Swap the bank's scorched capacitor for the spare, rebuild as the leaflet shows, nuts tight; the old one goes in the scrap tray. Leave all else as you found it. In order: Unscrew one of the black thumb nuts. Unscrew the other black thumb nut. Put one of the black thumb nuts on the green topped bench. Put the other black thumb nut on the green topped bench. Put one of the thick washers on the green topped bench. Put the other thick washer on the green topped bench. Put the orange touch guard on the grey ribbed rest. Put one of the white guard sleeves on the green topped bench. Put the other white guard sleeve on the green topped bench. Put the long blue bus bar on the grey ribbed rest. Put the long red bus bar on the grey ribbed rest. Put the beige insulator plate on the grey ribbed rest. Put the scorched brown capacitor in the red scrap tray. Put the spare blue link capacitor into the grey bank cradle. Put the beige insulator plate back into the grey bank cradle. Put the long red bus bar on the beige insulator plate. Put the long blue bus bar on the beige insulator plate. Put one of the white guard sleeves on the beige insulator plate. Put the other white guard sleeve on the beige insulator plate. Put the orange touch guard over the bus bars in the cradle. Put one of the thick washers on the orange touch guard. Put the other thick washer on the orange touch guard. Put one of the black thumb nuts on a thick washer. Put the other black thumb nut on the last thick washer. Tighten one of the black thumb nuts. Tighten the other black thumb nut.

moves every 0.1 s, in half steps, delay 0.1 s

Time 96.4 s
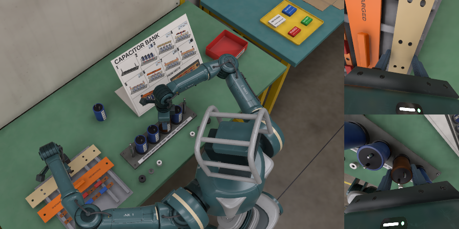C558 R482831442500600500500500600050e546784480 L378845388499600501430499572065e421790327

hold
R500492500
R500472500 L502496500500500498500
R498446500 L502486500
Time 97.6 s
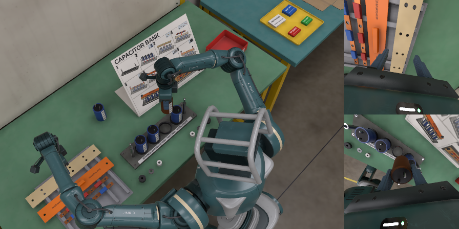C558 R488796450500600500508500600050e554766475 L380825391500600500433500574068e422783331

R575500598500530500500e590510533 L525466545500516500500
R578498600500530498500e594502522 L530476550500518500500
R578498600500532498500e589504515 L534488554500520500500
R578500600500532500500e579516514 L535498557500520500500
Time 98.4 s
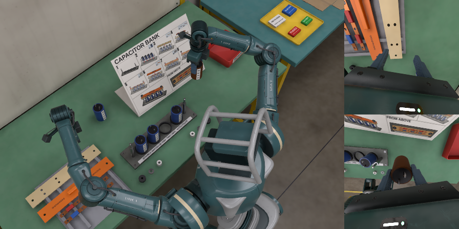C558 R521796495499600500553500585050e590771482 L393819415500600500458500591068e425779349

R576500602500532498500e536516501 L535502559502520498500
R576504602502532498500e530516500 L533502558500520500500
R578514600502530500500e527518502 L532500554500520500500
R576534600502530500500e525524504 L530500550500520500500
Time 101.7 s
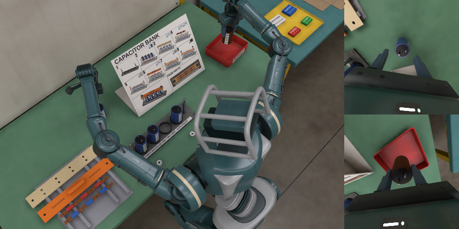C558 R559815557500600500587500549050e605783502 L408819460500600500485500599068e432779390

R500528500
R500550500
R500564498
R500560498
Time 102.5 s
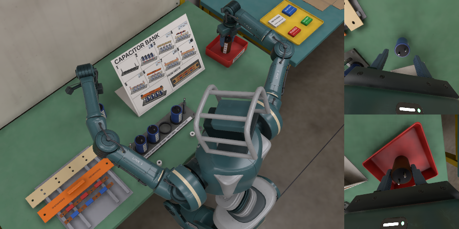C558 R559833558499600500587500549050e610790503 L408819460500600500485500599068e432779390

hold
hold
L501516504
L501536506
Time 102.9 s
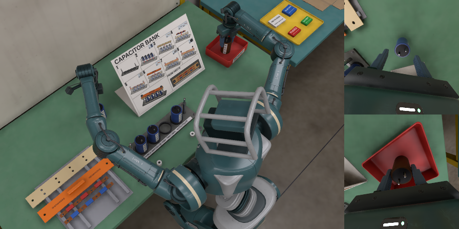C558 R559833558500600500587500549050e610790503 L408821460500600501485500599068e432780391

L501556504
L500564500
L500550500
L500528502
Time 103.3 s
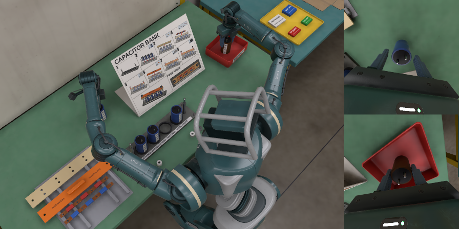C558 R559833558500600500587500549050e610790503 L408833461500600500485500599068e429785389

L500512502
hold
hold
L502500500500500500460
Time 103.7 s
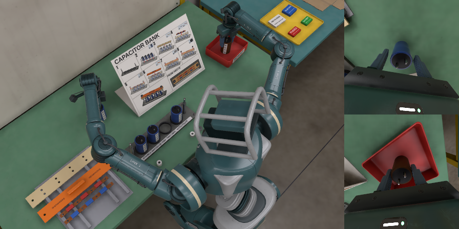C558 R559833558500600500587500549050e610790503 L408834461500600500485500599068e429785389

L500500500500500500460
L500500500500500500460
L500500502500500500460
L500500502500500500490
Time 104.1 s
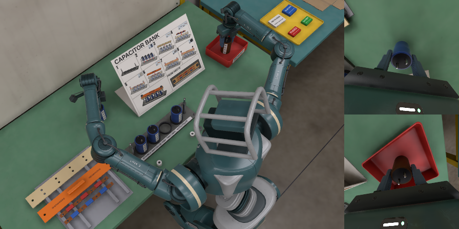C558 R559833558500600500587500549050e610790503 L408834461500600501485499599049e429785389

L500500502500500500490
L500500500500500500490
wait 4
R500500500500500500500
hold
hold
hold
R500498500
hold
hold
hold
R500500500500500500515
hold
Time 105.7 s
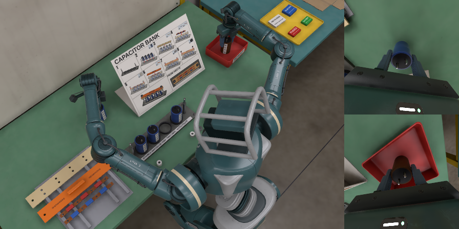C558 R559833558500600500587500549050e610790503 L408834461500600501485499599049e429785389

hold
hold
R500498500 L500496500
R500484498 L500476500
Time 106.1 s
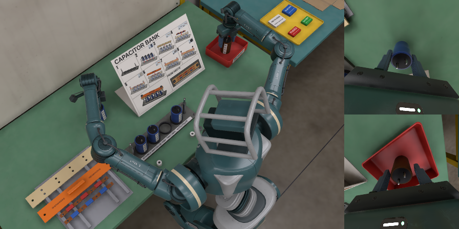C558 R559833558500600500587500549065e610790503 L408834461500600501485499599049e429785389

R500466498 L504450499
R500440500 L518424495500502500500
R500418498500500500487 L539406488
R497410490500498500500 L572396481500504500500
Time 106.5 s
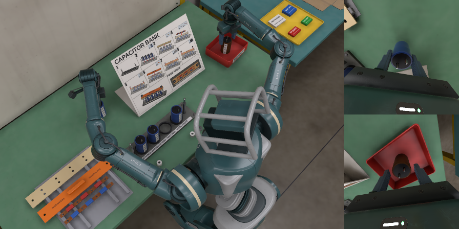C558 R559823557500600500587500549065e607786503 L411822460500600500486500599049e431779388

R492420475500496500471 L602398479500506500500
R480444446500494500500 L618408480500508500500
R470470420500490500487 L625422485500508500500e529442490
R463488402498488500500e527496488 L627450495500508500500e533450501
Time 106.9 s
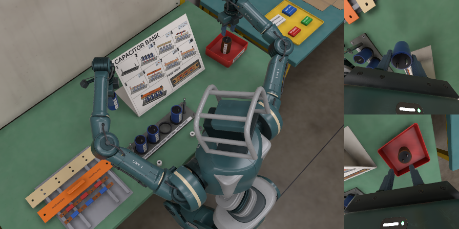C558 R556808549499600501585500553033e608783501 L434801456500600501491499600049e435767384

R460498393498486500500 L628478503500508500500e528468514
R457502391498486500500 L627494513500508498500e530478528
R457502391498486500500 L626498520500508498500e538480539
R460502393498486500500 L624500528500508500500e548482547
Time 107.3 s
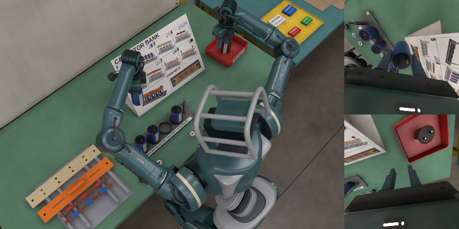C558 R547807525500600501579500561033e612782499 L462796457500600500497500600049e442761389

R463500402498488500500 L612504532500506500500e550486551
R473500429498490500500 L583510526500504500500e538494541
R481502454498494500500 L551516519e522500525
R491502477 L524512511502502498500e510502511
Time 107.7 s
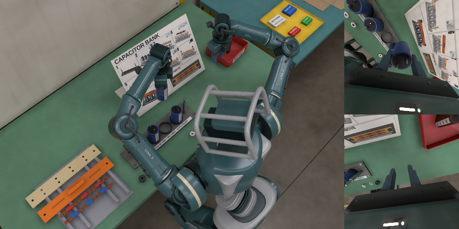C558 R541807507500600501574500568033e610779499 L483798463499600500501500600049e451759399

hold
R500500500
hold
hold
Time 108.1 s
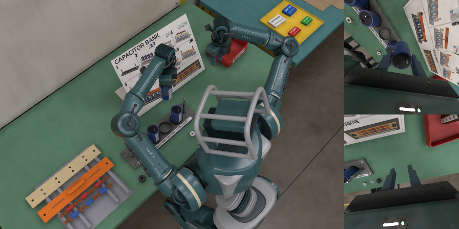C558 R540807506500600500573500568033e610780499 L485799464501600501502499600049e451759399

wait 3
B499501500
B494506502
B486514504
B478521506
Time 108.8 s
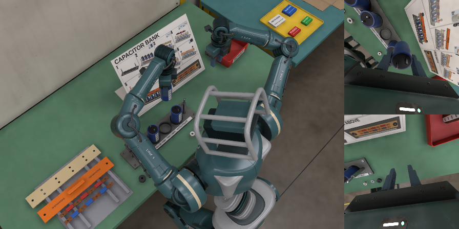C558 R539808502500600499573501568033e609780496 L484799460500600500501500600049e451759394

B474525507
B475524507
B481519506
B489511504
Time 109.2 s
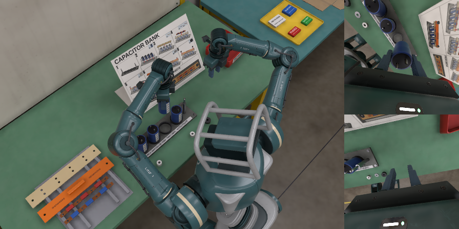C558 R536807487500600500572500570033e606780483 L482799444501600501499499600049e450759378

hold
L500500502498500500500
hold
hold
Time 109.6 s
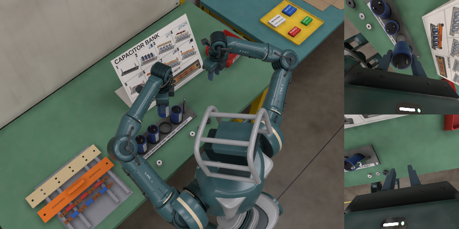C558 R536807486500600500571500570033e606780482 L482799443500600500499500600049e450759376

hold
hold
L502512500
L504530499
L502552500
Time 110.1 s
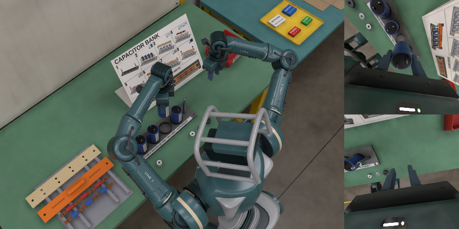C558 R536807486500600500571501570033e606780482 L482801443500600500499500600049e449760377

L502568500
L500574498
L500572498
L500556500
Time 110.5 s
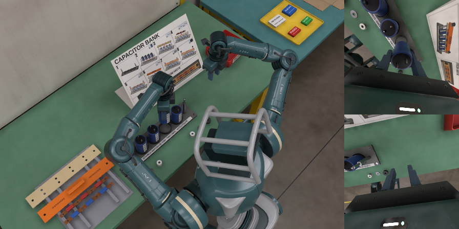C558 R536807486500600500571501570033e606780482 L482816442500600500499500600049e445766378

L502536500e496508503
L500516500
hold
L500498500
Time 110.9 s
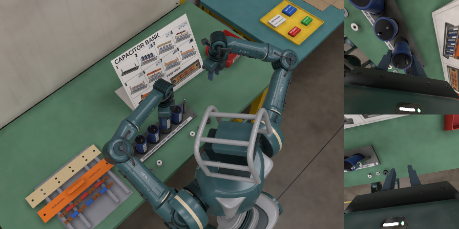C558 R536807486500600500571501570033e606780482 L482823442500600500499500600049e444768378

hold
L500500500
L502512498
L502526498
L502528498500502500500
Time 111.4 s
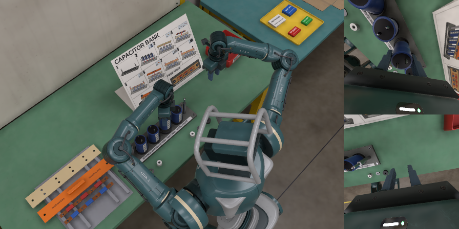C558 R536807486500600500571501570033e606780482 L482826442500600500499500600049e444769378

L500524500
L500522500
L502520500
hold
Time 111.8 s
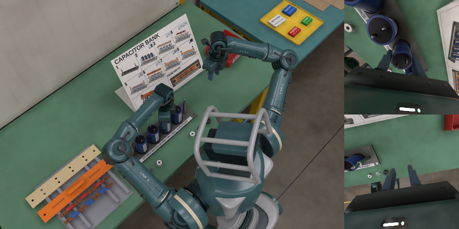C558 R536807486500600500571500570033e606780482 L483831442500600500500500600049e443771379

L500504500
hold
hold
L500498500
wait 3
L500500500500500500510
L500500500500500500509
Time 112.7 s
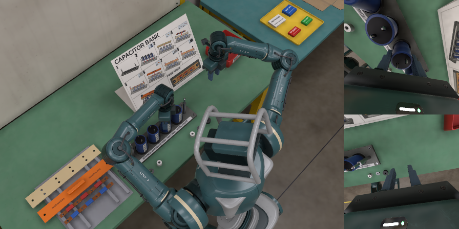C558 R536807486500600500571501570033e606780482 L483831442500600500500500600049e443771379

hold
hold
L500494500
L500480500
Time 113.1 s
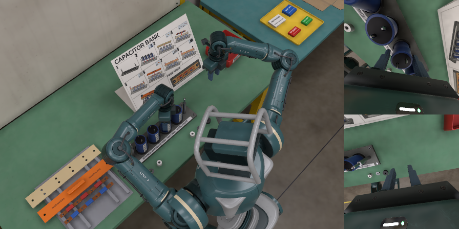C558 R536807486500600500571501570033e606780482 L483831442500600500500500600058e443771379

R500500498 L500458500
R499500494 L500430500
R499500492 L496416499500498500512
R497500490 L487424494500496500500
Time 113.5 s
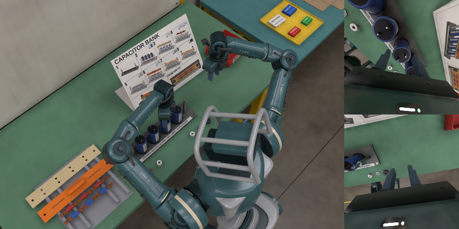C558 R536807485500600500571500570033e606779482 L482819442501600500500500600058e445766377

R496500488 L467444485500494500513
R496500484 L437470469500488500500e475488453
R495498482 L413490456500482500500
R495498481 L399498448498478500500
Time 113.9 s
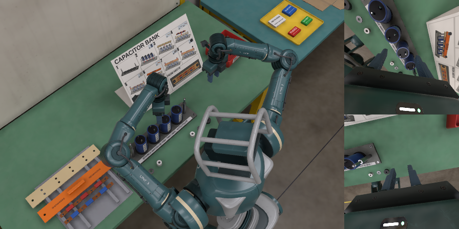C558 R535807482500600500571501570033e605779482 L472809437500600500492500600074e440764367

R495500481 L395500447498478500500
R495500479 L393502447500478500500
R494500475 L393502445500476500500e469512428
R494500473 L393500445498476502500
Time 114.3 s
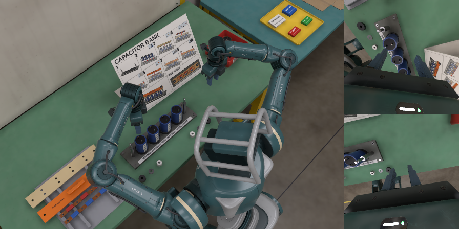C558 R534807477500600500571500570033e604778481 L449809425501600500475500597074e431767351

R494500475 L395498445498478502500
R494500477 L395500445498478500500
R494500477 L393500447500478500500
R495500479 L393500447500478502500e489514455
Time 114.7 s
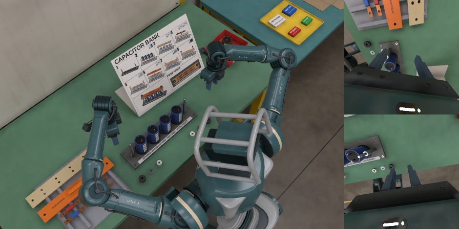C558 R533807472500600500571500570033e603777481 L426809413501600500459500591074e426772339

R495500481 L393506445498478502500e492514463
R495500482 L395518445498478500500e491520469
R496500484 L393538447500478500500e490528471
R496500486 L393564447500478502500e488536472
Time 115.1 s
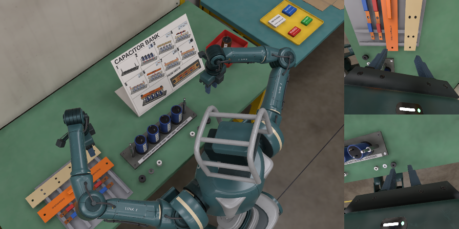C558 R531807468500600500571501570033e602775481 L402812401501600500444501583074e424776331

R496500488 L399586448500478502500e487540478
R497500490 L412594454500480500500
R499500494 L432586466500486500500
R499500496 L461566482500492502500
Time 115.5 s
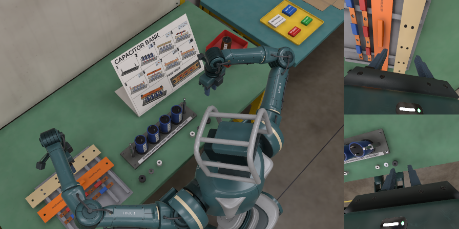C558 R531807465500600500571500570033e601775481 L381831390501600500431501573074e422785328

L485540494
L496518501
hold
hold
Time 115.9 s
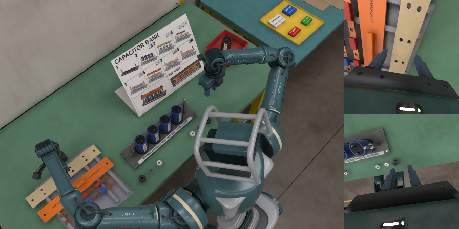C558 R531807465500600500571501570033e601775481 L377838388500600500430500571074e421788328

hold
hold
L500516502
L502530502
L500532502
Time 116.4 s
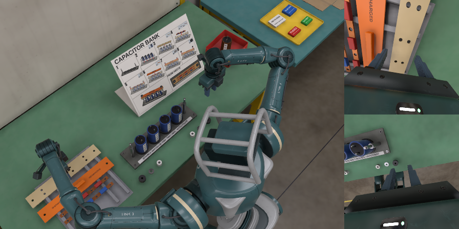C558 R531807465500600500571501570033e601775481 L378840388500600500430500571074e421789327

L500524500
L500514500
hold
hold
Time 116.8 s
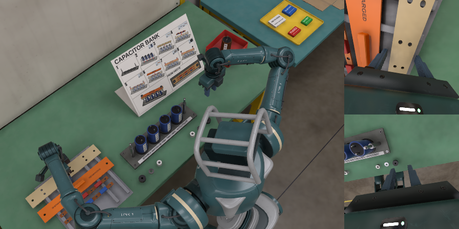C558 R531807465500600500571501570033e601775481 L377845388500600500430500571074e421790327

L502500500500500500460
L502500500500500500460
L500500500500500500460
L498500500500500500460
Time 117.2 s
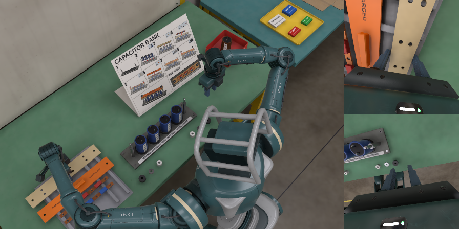C558 R531807465500600500571501570033e601775481 L378845388500600500430500571056e421790327

L500500500500500500490
L500500500500500500490
L500500500500500500490
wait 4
L500480500
L500458500
